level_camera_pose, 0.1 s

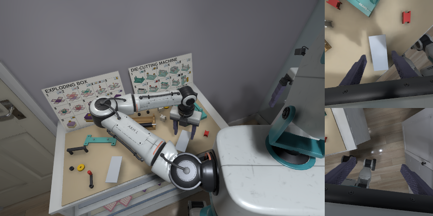R 510 528 498, 0 100 0, 100 0 -1, 128. L 69 689 467, 0 100 1, 93 0 -36, 72. Base. Camera 784, -4 73 69, 100 6 0
R628632375500600500600500499128 L517672367500600501593500464072 B500500500

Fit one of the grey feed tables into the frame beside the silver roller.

L517674365500600499592499462072
